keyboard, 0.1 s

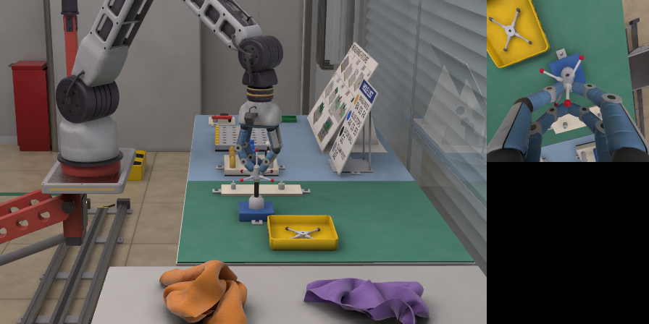R 41 534 1766, 0 100 -1, -96 0 29, 9, tips 18 -12 146, 18 13 146, -18 5 143, -18 -5 143. Camera 1534, 0 29 96, 100 -1 0

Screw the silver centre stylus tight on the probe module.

> x9 thumb 0 -6 2 index 0 8 3 middle 0 6 2 ring 0 -6 2
